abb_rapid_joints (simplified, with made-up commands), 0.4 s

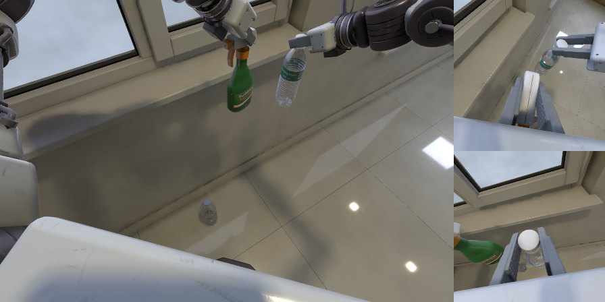R joints 100 34 -99 90 -32 -3 -78, 703 -31 1143, 57 61 -56, 73 -68 0, 32. L joints 108 36 -84 109 -71 -11 -45, 611 86 1185, 58 -33 -75, -49 -87 0, 24. Torso joints 770. Camera 126 16 1468, 53 13 -84, 23 -97 0
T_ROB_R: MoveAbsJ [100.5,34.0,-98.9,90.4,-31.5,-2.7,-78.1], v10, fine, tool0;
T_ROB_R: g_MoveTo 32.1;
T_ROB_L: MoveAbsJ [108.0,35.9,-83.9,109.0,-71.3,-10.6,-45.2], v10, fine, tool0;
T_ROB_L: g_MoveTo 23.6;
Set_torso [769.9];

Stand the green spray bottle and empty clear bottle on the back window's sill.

T_ROB_R: MoveAbsJ [105.0,20.7,-96.6,81.6,-36.8,-2.9,-71.4], v300, fine, tool0;
T_ROB_R: g_MoveTo 30.0;
T_ROB_L: MoveAbsJ [115.5,47.0,-86.5,110.1,-71.6,-1.8,-50.6], v300, fine, tool0;
T_ROB_L: g_MoveTo 17.8;
